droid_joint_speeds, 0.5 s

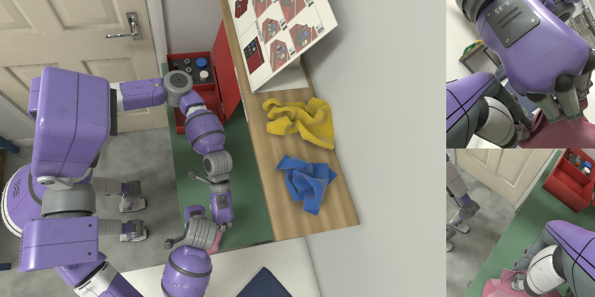R joints 85 54 -44 127 93 -101 -24, 372 -181 197, 1 -35 -94, -2 94 -35, 0, tips 14 39 125, 21 50 125, 2 49 126, -12 46 121. L joints 108 18 -85 95 98 -38 -20, 455 -178 198, 2 -34 -94, -2 94 -34, 0, tips 14 -42 124, 23 -52 125, 6 -52 127, -13 -47 122. Torso joints 418. Base. Camera 364 -247 1113, 15 34 -93, 98 -15 11

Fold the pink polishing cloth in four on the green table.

[-0.02, -0.29, -0.25, -0.02, -0.30, 0.03, 0.19, 1.00, 0.000, 0.000, 0.000, 0.000, 0.000, 0.000, 0.000, 0.000, 0.000, 0.000, 0.000, 0.000, -0.23, 0.27, 0.05, 0.12, 0.10, 0.04, -0.32, 1.00, 0.000, 0.000, 0.000, 0.000, 0.000, 0.000, 0.000, 0.000, 0.000, 0.000, 0.000, 0.000, -0.001, 0.000, 0.000, 0.000]
